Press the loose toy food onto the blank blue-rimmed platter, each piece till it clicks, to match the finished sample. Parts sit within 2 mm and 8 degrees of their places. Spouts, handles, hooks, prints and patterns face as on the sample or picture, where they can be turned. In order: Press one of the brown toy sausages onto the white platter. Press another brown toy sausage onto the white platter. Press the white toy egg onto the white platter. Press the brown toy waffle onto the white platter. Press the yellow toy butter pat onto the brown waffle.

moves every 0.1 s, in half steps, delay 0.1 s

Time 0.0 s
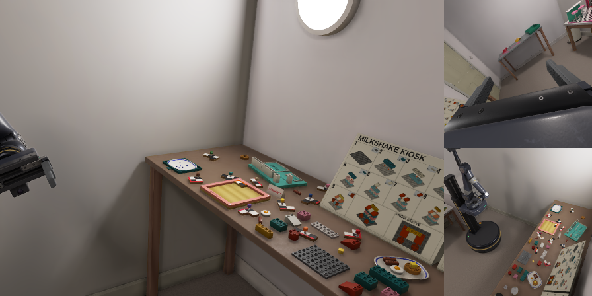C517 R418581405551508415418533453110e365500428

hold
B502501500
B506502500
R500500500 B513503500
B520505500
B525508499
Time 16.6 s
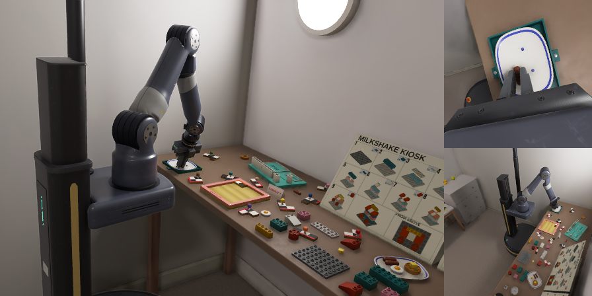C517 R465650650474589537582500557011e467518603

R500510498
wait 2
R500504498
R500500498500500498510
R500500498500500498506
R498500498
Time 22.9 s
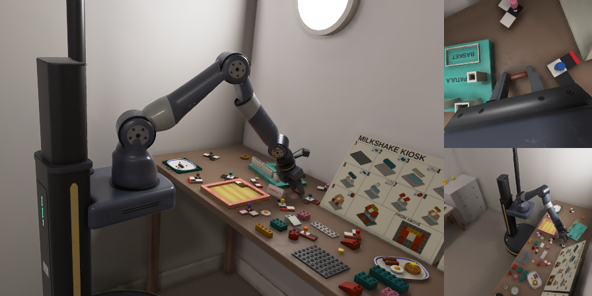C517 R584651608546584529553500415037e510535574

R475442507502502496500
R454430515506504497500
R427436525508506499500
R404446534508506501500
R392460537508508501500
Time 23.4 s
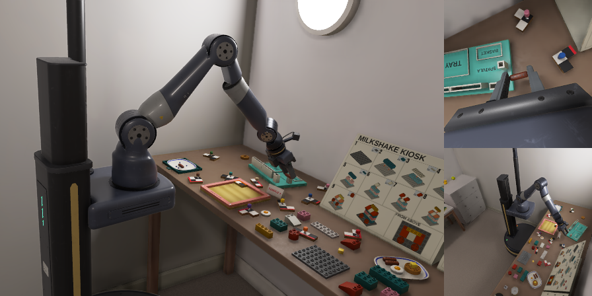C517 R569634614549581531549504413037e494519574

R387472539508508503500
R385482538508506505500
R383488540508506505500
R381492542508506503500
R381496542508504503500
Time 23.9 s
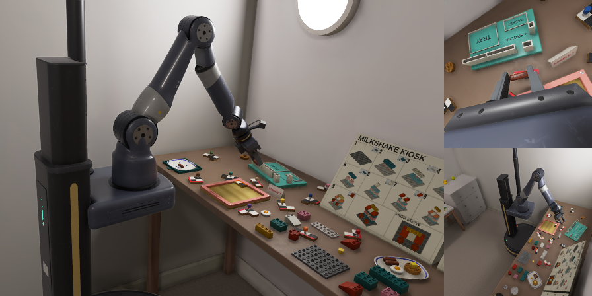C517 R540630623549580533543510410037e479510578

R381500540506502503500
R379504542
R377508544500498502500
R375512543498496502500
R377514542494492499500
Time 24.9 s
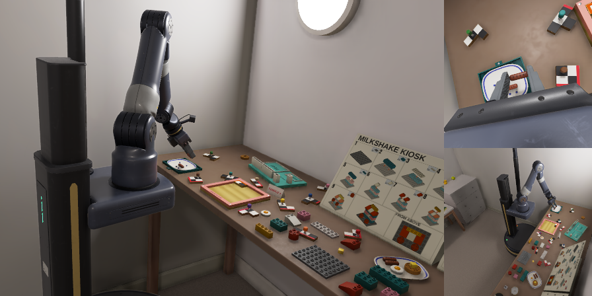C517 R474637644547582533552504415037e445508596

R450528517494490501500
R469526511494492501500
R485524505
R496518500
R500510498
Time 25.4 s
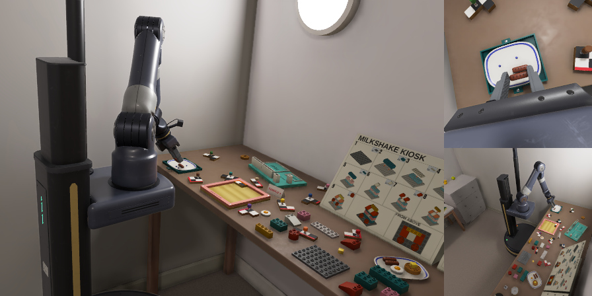C517 R463644648544584532557501418037e438514604

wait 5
R502500498
hold
hold
R502498498
hold
hold
R502506496500502500500
R503512494500506500500
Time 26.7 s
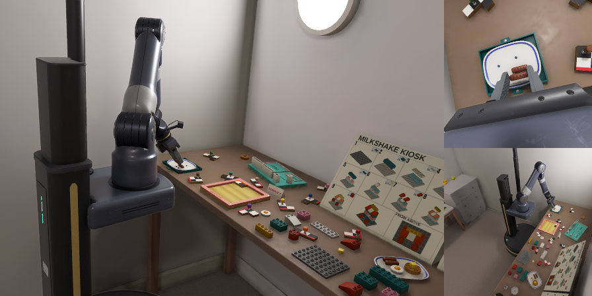C517 R464645648544584532557501418037e438515606

R501514494
R500512496
R500510498
R500508500
R500506498
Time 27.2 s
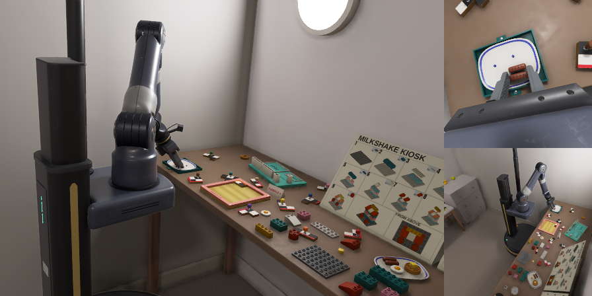C517 R464649647545584530555501417037e438517609

R500506498
R500508498
R500510498
hold
hold
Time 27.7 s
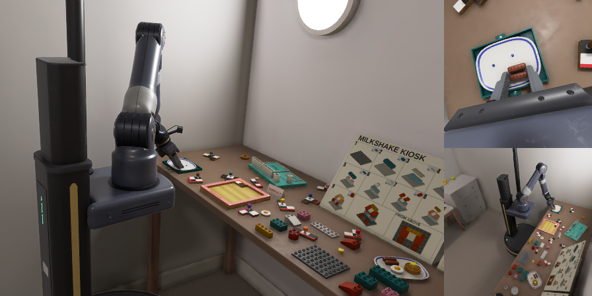C517 R464650647546584530555500417037e438519610

R500504498
R500500498500500500510
R500500498500500500507
hold
hold
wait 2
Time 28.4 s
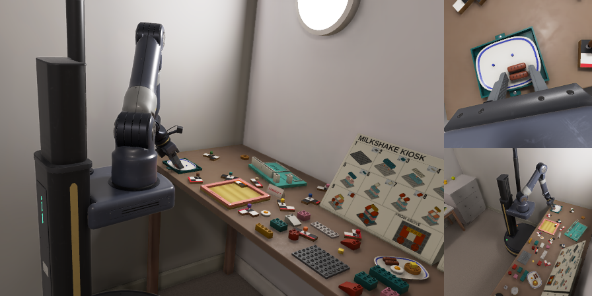C517 R464650647546584530555500417044e438519610

R502478496502500500500
R509458493504502500503
R531448475504504502500
R557448458504508502500
R580456448502508502500
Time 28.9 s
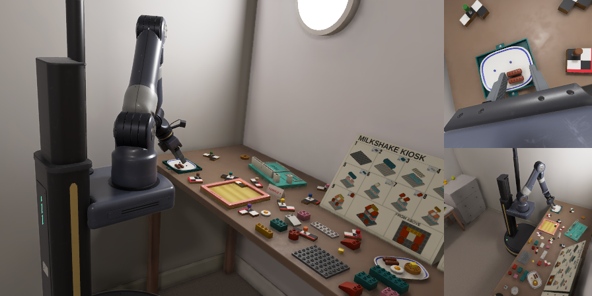C517 R469641644545584531553503415047e440513603

R590470447500508502504
R596478448498506502500
R598482448498506502500
R598486448498504502500
R596488448498502502505
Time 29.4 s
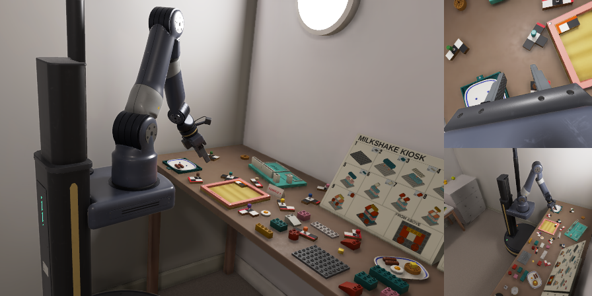C517 R494634630545585528548504412051e454505588

R594492443496500500500
R591492437496498500500
R584494428496498502500
R575496421496496502500
R565498412494496501500
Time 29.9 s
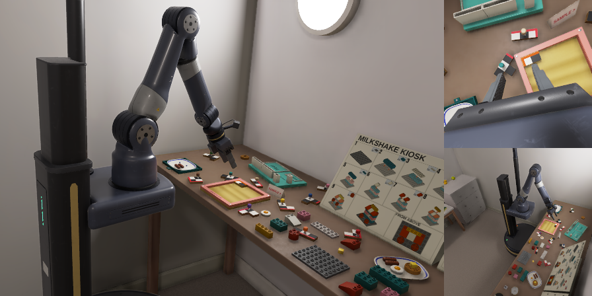C517 R519632613543586526549502413056e467504577

R558500405494496501500
R550502403496498502500
R545506400496498502500
R541508400
R541510398498500500500
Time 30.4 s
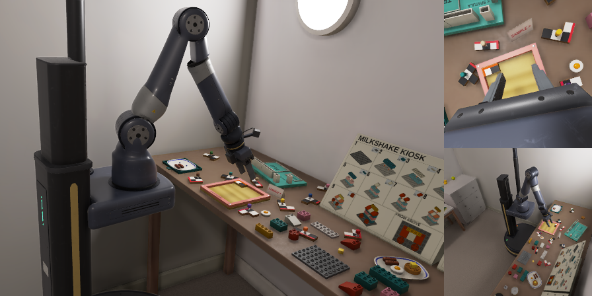C517 R534633588540588525553500415056e476504563

R541512400498502500500
R542514406
R541518418498502500500
R537520437
R529520457498504502500
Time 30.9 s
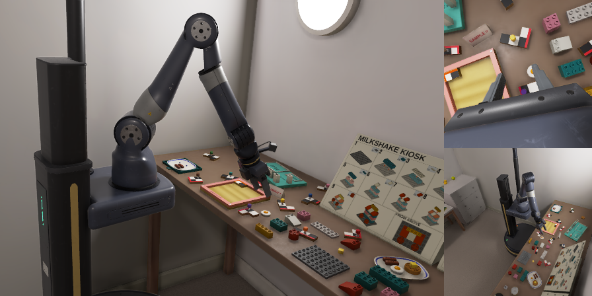C517 R545637563541588524552500414056e485508550

R519518472498506502500
R512516483500504502500
R507516491500502502500
hold
hold
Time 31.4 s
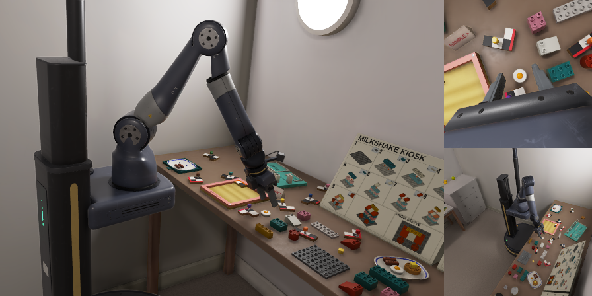C517 R550642557539589522549500413056e492513546

hold
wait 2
R498500502
hold
R498500500
hold
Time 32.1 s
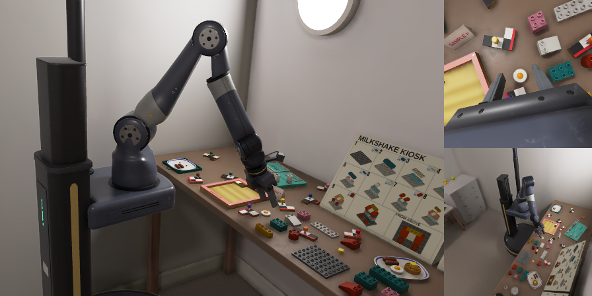C517 R550642557540589522549500413056e492513546

hold
R498512502500500500487
R496526502
R498534502
R498534500
R500526500
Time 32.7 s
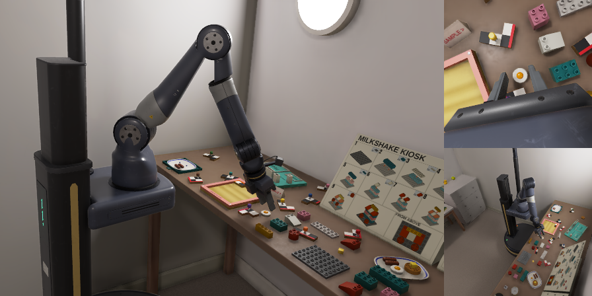C517 R549648558540589522549500413043e498517546

R500518500
hold
R498502500
hold
R498498500500500500480
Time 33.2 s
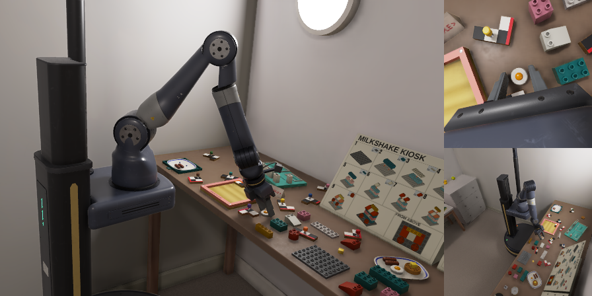C517 R549651558540589522549500413043e500519546

R500498500
hold
hold
hold
hold
R498480504500500498500
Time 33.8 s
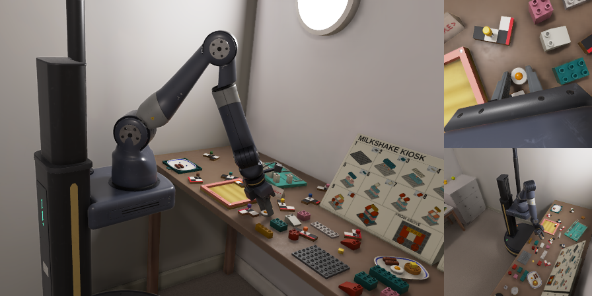C517 R549651558540589522549500413033e500519546

R495460512500498496500
R482450538500496496500
R471446569500494496500
R466454597500494496500
R466466615500496496500
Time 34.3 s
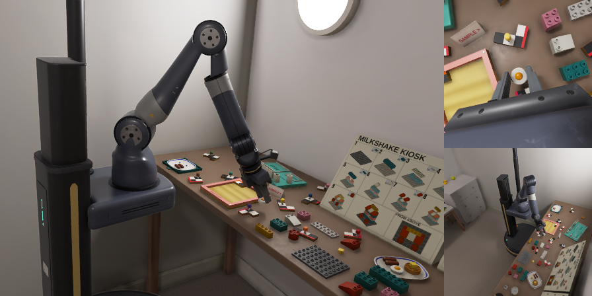C517 R546641566542588523551498414033e490511551

R469476623
R469482625502500498500
R467486623504502498500
R461488621506504499500
R448492613506504501500
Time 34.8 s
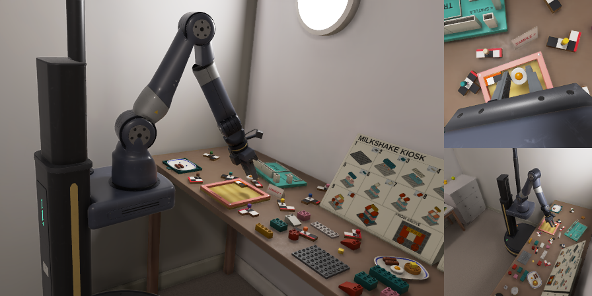C517 R535635603544587524551498414033e477507573

R437494604506506501500
R422496592504506500500
R409500583502506502500
R398504574502506504500
R393506565502504504500
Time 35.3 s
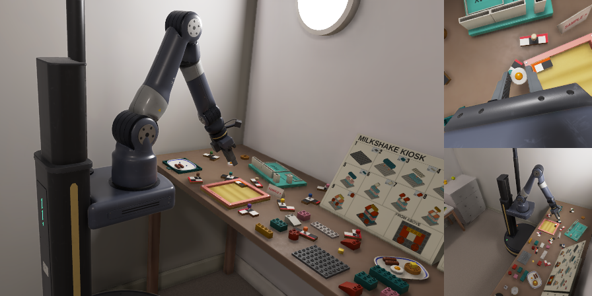C517 R517634627545586524546500411033e467507584

R391508559500502504500
R392512557498500504500
R398516558498498504500
R406520557500496504500
R424520552500494504500
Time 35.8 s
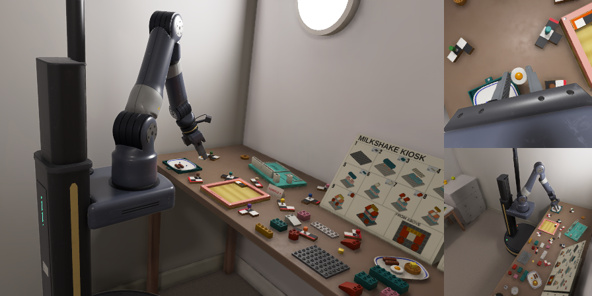C517 R487637643543588521545500411033e452509596

R447520543
R469522531500496502500
R482522518498494502500
R493520507
R498518502
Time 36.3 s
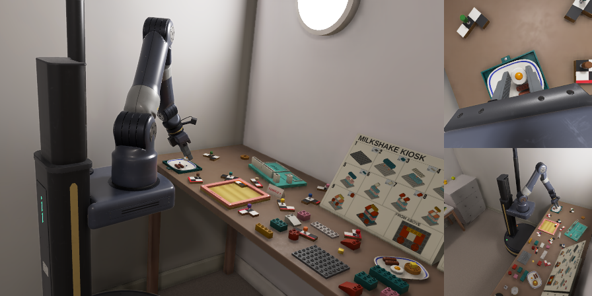C517 R473643654540589522549500413033e446514605

R500510498
hold
hold
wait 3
R502498496
hold
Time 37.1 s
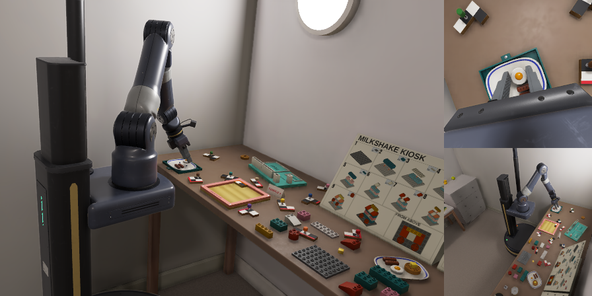C517 R473645654540589522549500413033e446516607

hold
hold
R500504500
R500510502
R498512500
R500510498
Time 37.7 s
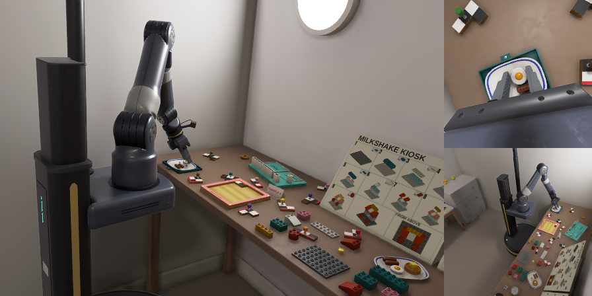C517 R473647654540589522549500413032e446517608

R500508498
R500508498
R500506498
R500506500
R500508498
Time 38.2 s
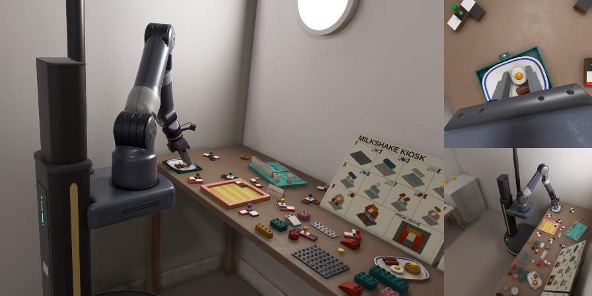C517 R473649654540589522549500413032e446519610

R500508498
R500508498
hold
hold
R500504498
R500500498502500502510
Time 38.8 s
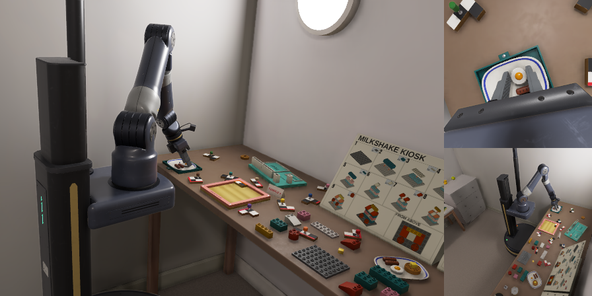C517 R473650654540589522549499413033e446519611

R500500498502500502508
hold
R502500498500500500500
hold
R500498498
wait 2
R500480498502500500500
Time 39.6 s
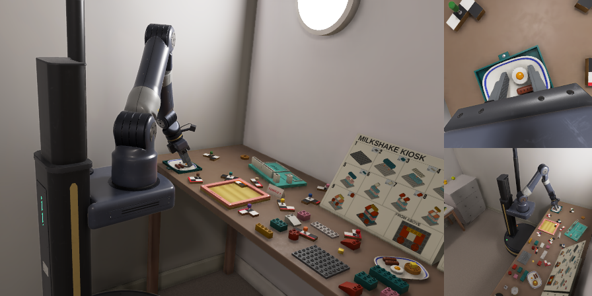C517 R473650654540589522549500413041e446519611

R506458503504502500507
R528444517506504497500
R553440534509506495510
R573448548509506495500
R583464555505506494507
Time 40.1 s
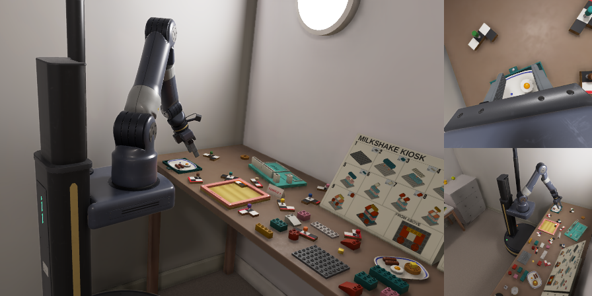C517 R481638660543587526546504411054e448514604

R589476557501504494500
R589482557499502494503
R591488558499500494500
R589494557498498496500
R587498557496498498500
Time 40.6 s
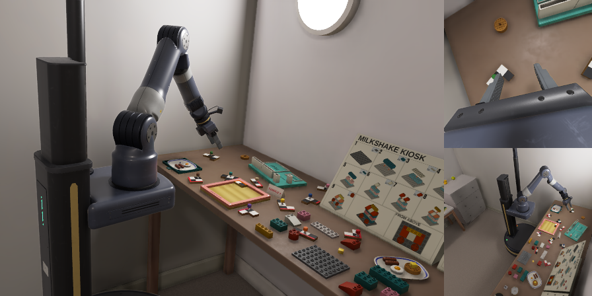C517 R505633677547585525545501411064e458519608

R586502559498496498500
R588508559500494498500
R583512555
R569516547502496498500
R556520538
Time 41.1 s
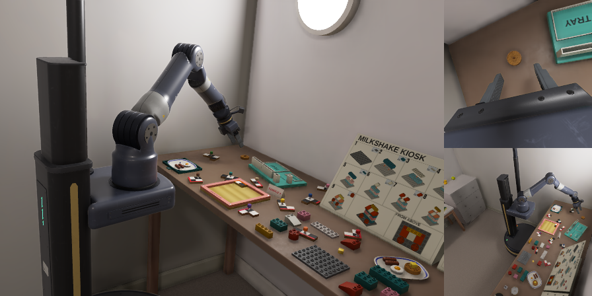C517 R528635694547585525548499412064e470534617

R541520528502498498500
R528520519
R515518508
R508516503
hold
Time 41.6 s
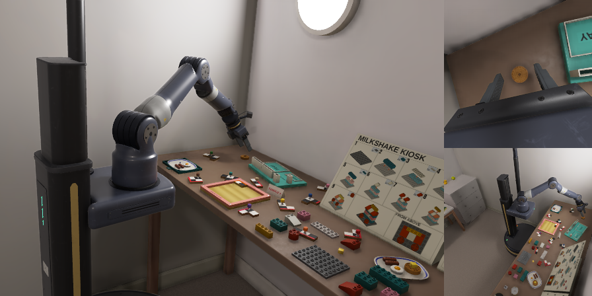C517 R537641700547584526549500413064e476545622

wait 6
R498498498
hold
hold
hold
R500506498500494502497
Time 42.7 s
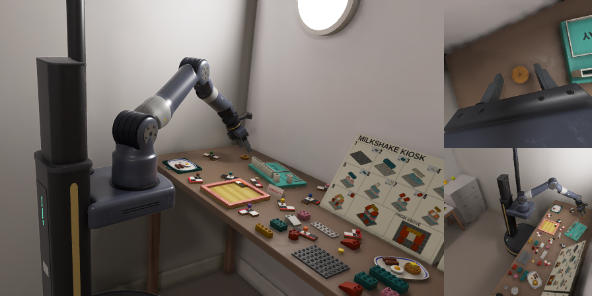C517 R537642701548584527549500413064e477546622

R502514500500488504500
R504520502498480504494
R504522504498474504490
R502524500497478506500
R502524498498486504500
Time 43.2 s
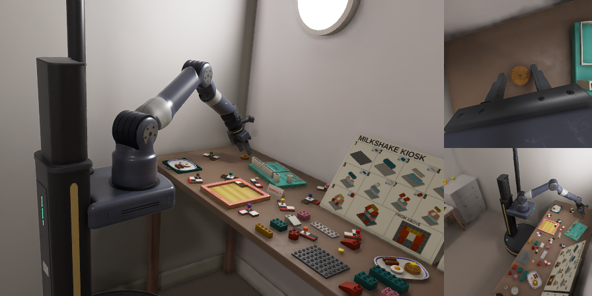C517 R538647702540586532562500422051e479548622

R500520500
R500516500500498500500
hold
hold
R500498496500500500480
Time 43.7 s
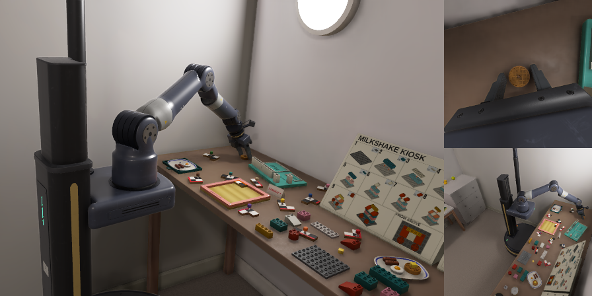C517 R538651702538587533566500425051e481552622

hold
hold
hold
hold
hold
hold
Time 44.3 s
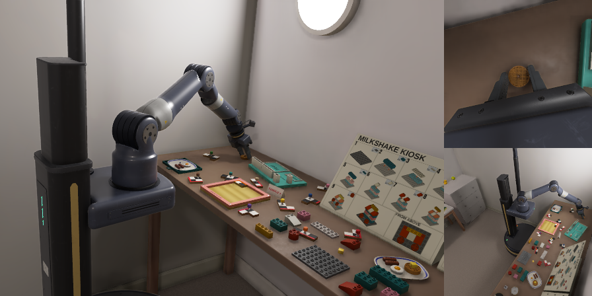C517 R538651702538587533566500425040e481552622

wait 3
R498482498502500500500
R494464495502498498500
R479452488499490490500
R460450478496482481500
R447454470495474475500
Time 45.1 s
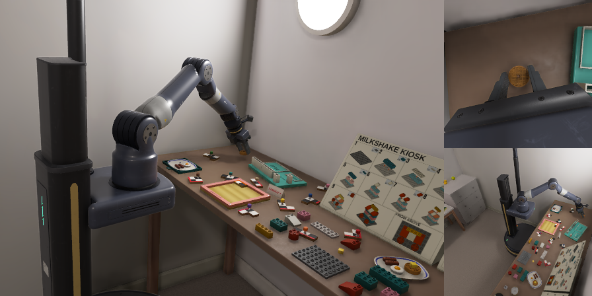C517 R535644700541585535570496429040e479546620

R441464468495466473500
R437474469497460476500
R437480469498456482500
R437486471497454488500
R435490471499452492500
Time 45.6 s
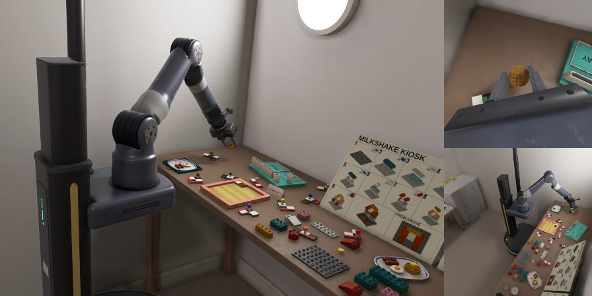C517 R518636692543576548588477458040e469529613

R433492471498450496500
R431494469500450498500
R427498466500448500500
R423500464500446502500
R423502464499444506500
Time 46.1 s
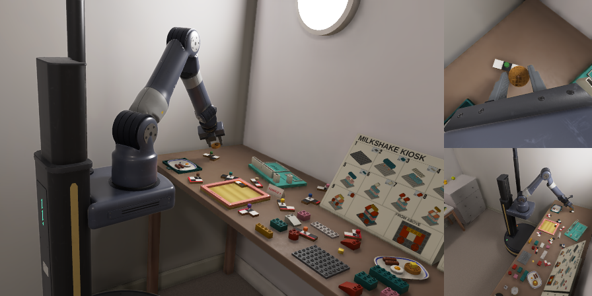C517 R499634684518575563596474504040e467520605

R424504462495446508500
R424506460491448509500
R424508458487448511500
R426512458481448510500
R430516459479450508500
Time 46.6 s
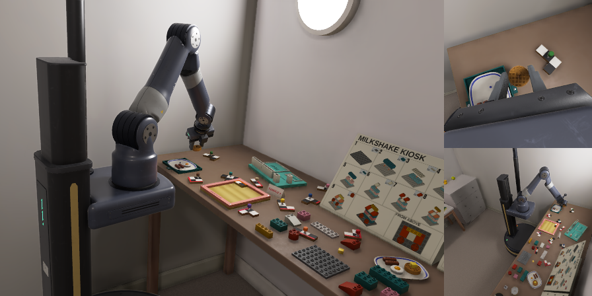C517 R477636672480580557584484552040e468517601

R438518461479458506500
R447520466479466504500
R462522476486478503500
R475524485492490501500
R487522491496496502500
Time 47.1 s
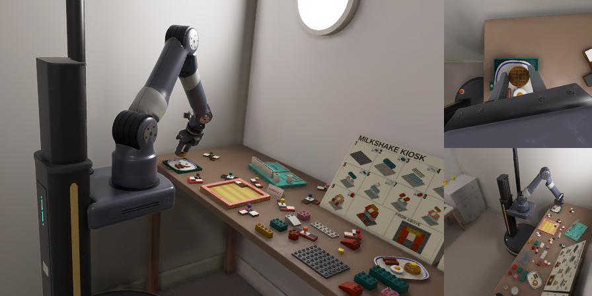C517 R462642663462587532563499578040e466519605

R496518496
R502510498
hold
R500498500
hold
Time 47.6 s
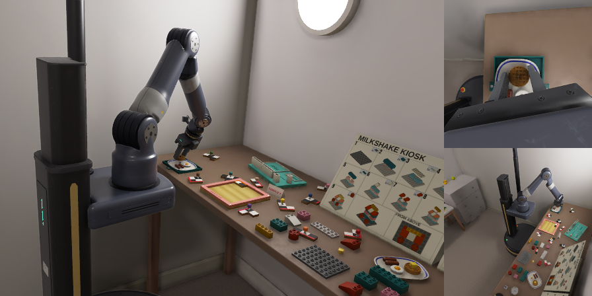C517 R462645663461587532562500578040e467521606

hold
hold
R500504496
R501508494500502500500
R501510494
R500510496
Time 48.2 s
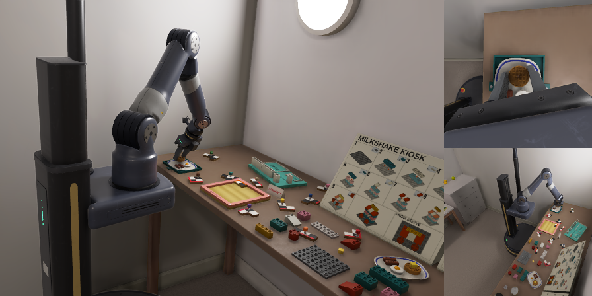C517 R462646663461587532563500577040e467521607

R500510498
R500508500
R500506500
R500506498
R500508498
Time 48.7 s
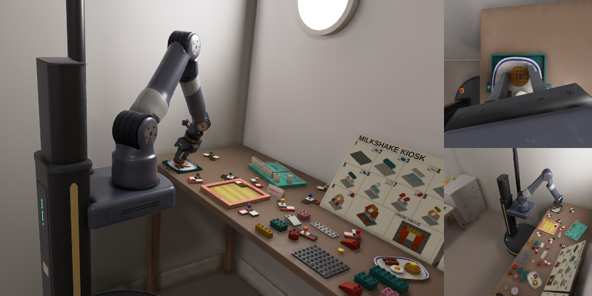C517 R462649663461587532563500577040e468523609

R500510496
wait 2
R498504498
R498500498500500498510
R498500498500500498508
hold
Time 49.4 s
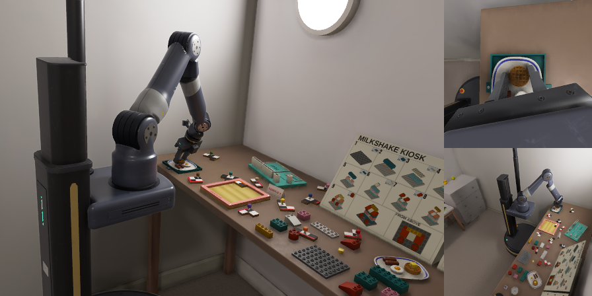C517 R462649663461586532563500577044e468524609

hold
R502498498500500500500
hold
R500498498
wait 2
R500480496
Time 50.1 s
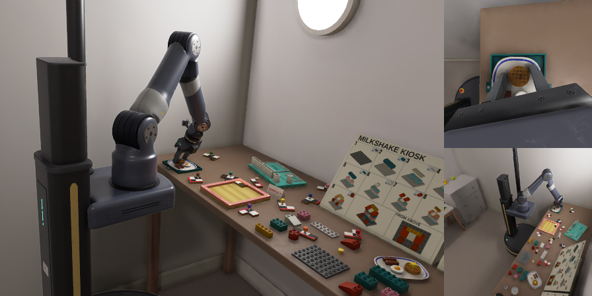C517 R462649663462587532563500577048e468524609

R507462491502502500500
R531454471504512500500
R557456450504524500500
R579462438506538501500
R591470435508548499500
